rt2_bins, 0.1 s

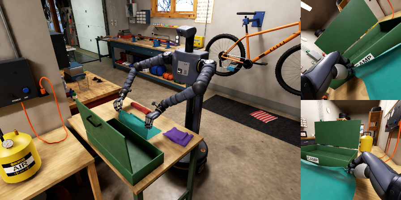R 650 -257 109, 32 67 -68, 90 2 44, 0, tips 16 44 125, 23 52 126, 6 49 127, -13 47 122, -28 49 110. L 646 100 111, 45 5 -89, -89 3 -45, 0, tips 14 -48 123, 24 -54 127, 3 -46 125, -12 -47 122, -28 -49 109. Base. Camera 1371 953 926, -59 -66 -46, -74 68 -2

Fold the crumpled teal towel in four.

0 123 128 126 127 126 128 255 128 128 128 128 128 128 128 128 128 128 128 128 128 128 128 122 128 126 128 125 128 255 128 128 128 128 128 128 128 128 128 128 128 128 128 128 128 128 128 128
